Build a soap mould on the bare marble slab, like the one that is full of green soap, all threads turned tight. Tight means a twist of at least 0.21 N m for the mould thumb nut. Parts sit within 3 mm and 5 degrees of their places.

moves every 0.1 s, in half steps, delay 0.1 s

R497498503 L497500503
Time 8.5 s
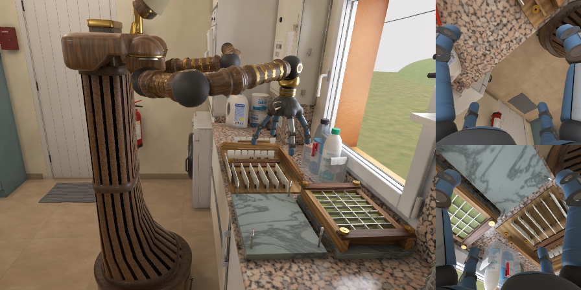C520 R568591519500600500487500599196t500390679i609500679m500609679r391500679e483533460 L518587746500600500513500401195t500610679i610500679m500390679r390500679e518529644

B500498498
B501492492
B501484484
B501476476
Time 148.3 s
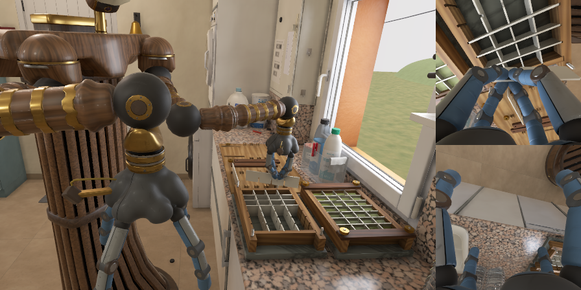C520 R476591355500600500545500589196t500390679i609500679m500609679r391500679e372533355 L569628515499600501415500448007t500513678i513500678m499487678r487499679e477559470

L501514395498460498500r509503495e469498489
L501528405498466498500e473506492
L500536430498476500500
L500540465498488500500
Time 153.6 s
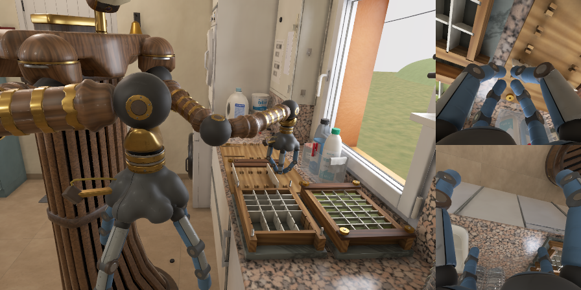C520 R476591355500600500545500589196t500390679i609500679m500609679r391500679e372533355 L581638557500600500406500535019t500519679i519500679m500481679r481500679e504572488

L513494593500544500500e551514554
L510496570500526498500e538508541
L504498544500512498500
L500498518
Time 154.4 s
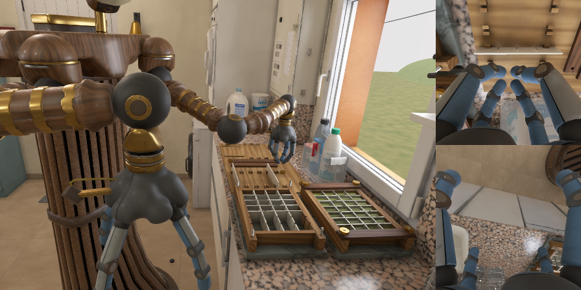C520 R476591355500600500545500589196t500390679i609500679m500609679r391500679e372533355 L585637579500600500424500565019t500519679i519500679m500481679r481500679e517575501

L474536502
L471554500
L480562501e481532496
L486558503e488526501
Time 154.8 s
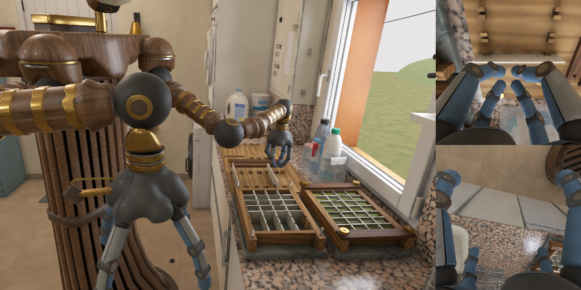C520 R476591355500600500545500589196t500390679i609500679m500609679r391500679e372533355 L581644579500600500424500565022t500521679i520500679m500479679r479500679e514580500

L496544501e492520502
L498536502e495518503
L498528502
L498514502
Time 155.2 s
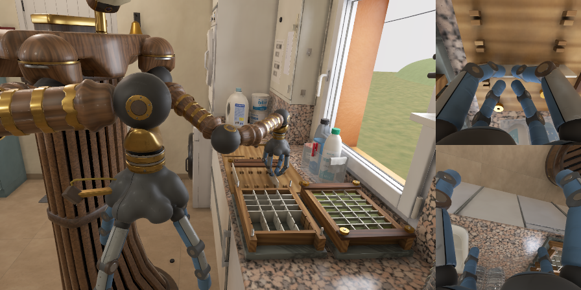C520 R476591355500600500545500589196t500390679i609500679m500609679r391500679e372533355 L579654579500600500424500565022t500521679i521500679m500479679r479500679e512585500

hold
L499498504
L499500504
Lt500497500i496500500m500503500r503500500
Lt500495500i494500500m500505500r506500500
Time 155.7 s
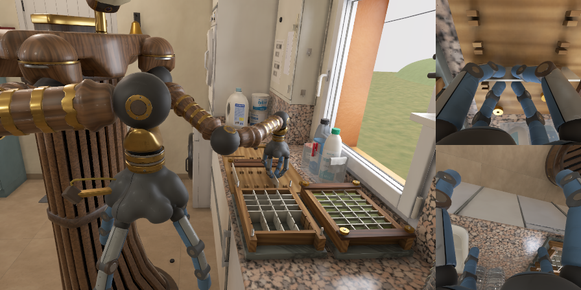C520 R476591355500600500545500589196t500390679i609500679m500609679r391500679e372533355 L579656579500600500424500565022t500521679i521500679m500479679r479500679e511586500

Lt500495500
Lt500495500i494500499m500505500r506500499
Lt500495500i494500499m500505500r506500499
Lt500495500i499500500m500505500r501500500
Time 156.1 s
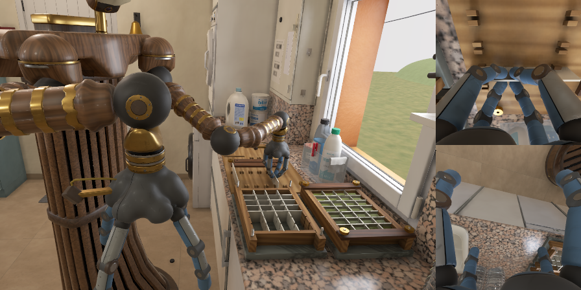C520 R476591355500600500545500589196t500390679i609500679m500609679r391500679e372533355 L579657579500600500424500565012t500516679i515500679m500484679r484500679e511586500

Lt500498499i496500498m501503498r504500498
Lt500496497i492500495m501508495r508501495
L498496502t500495496i490500494m501509494r511501494
L498480502i491499495r509501495
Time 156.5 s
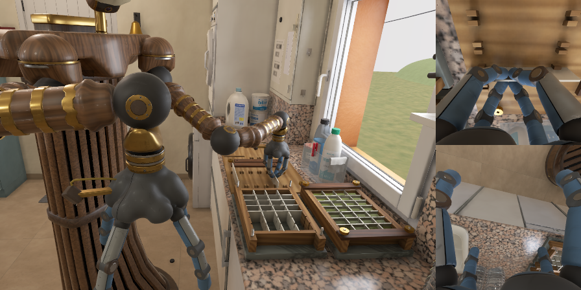C520 R476591355500600500545500589196t500390679i609500679m500609679r391500679e372533355 L579656579500600500424500565008t500514679i513500679m499486679r486499679e511586500

L498460498
L495436477500494500500m501507496e495466479
L491422451500488500500i492498496r508502496e483452461
L487422423500482500500e466452448
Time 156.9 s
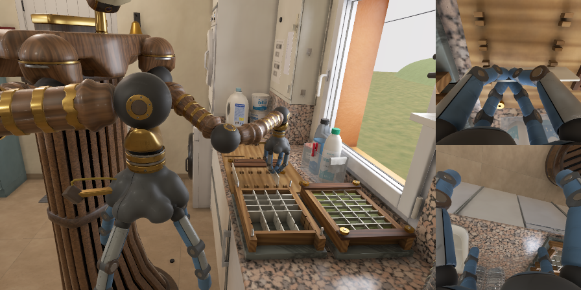C520 R476591355500600500545500589196t500390679i609500679m500609679r391500679e372533355 L579648576500600500422500563007t500513678i513501678m499487678r487499678e511582498

L484436405500478502500e452456441
L488454392500472502500
L489472388498462500500
L492486385498450500500e437474451
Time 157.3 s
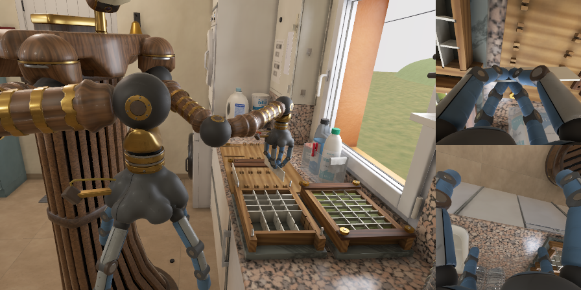C520 R476591355500600500545500589196t500390679i609500679m500609679r391500679e372533355 L576634556500600501413500549007t500513678i512501678m499486678r487499679e500572485

L492494383498440500500e439474457
L492498383498436500500e437474459
L489498381498434500500e441474464
L491498381500434500500e444478470
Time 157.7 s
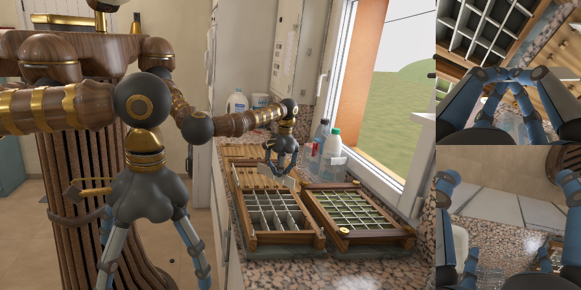C520 R476591355500600500545500589196t500390679i609500679m500609679r391500679e372533355 L574633530500600500400500509007t500513678i512501678m499486678r487499679e486567475

L492500383500434500500e449480475
L492502383498434500500e456480479
L492502383498434500500t500495497i493497496m502507496r508503496e459484483
L491504389498438500500e466490487
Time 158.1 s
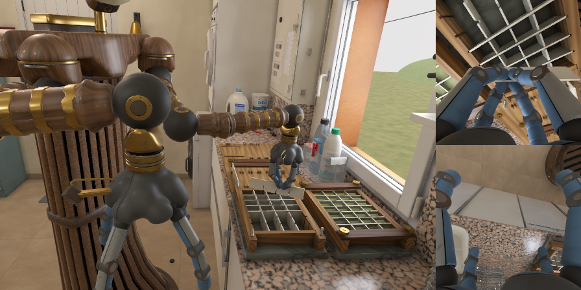C520 R476591355500600500545500589196t500390679i609500679m500609679r391500679e372533355 L572633503500600501409500460007t500513678i512501678m499486678r487499679e474562469

L491508399498444498500e471496490
L494516430498458498500e485500495
L495522462498476498500e496504499
L499516488498490498500
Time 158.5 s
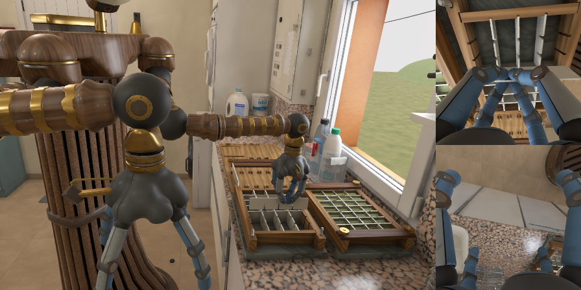C520 R476591355500600500545500589196t500390679i609500679m500609679r391500679e372533355 L570635482500600501432500427007t500513678i512500678m499486678r487500679e467561467

hold
hold
hold
L499500504498502502500
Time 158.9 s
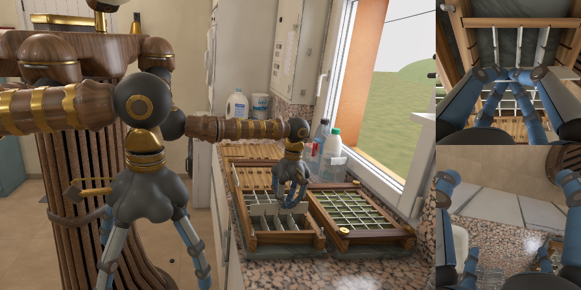C520 R476591355500600500545500589196t500390679i609500679m500609679r391500679e372533355 L570637480500600500435500424007t500513678i512500678m499486678r487500679e467561467

L499502504497504505500
L501504504497502505500
L501506504
L498506502i493496496r508504495
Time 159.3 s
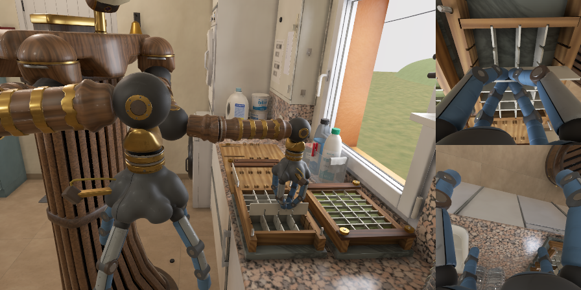C520 R476591355500600500545500589196t500390679i609500679m500609679r391500679e372533355 L570638480498600499434498425007t500513678i512500678m499486678r487500679e469561467

L497504503
L497506503
L498512502
L500522502
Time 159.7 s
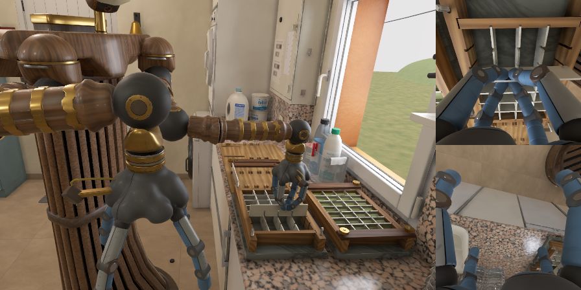C520 R476591355500600500545500589196t500390679i609500679m500609679r391500679e372533355 L570640480497600499434497425007t500513678i512500678m499486678r487500678e469562467

L501528504
L499538504
L497542503
L497536503
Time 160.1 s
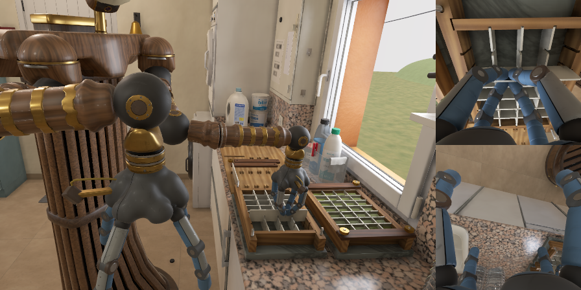C520 R476591355500600500545500589196t500390679i609500679m500609679r391500679e372533355 L571646480497600499434497425007t500513678i513500678m499486678r487500678e469566468

L499522504e507510505
L499510504e507502503
L499502504e504498501
Le502502502
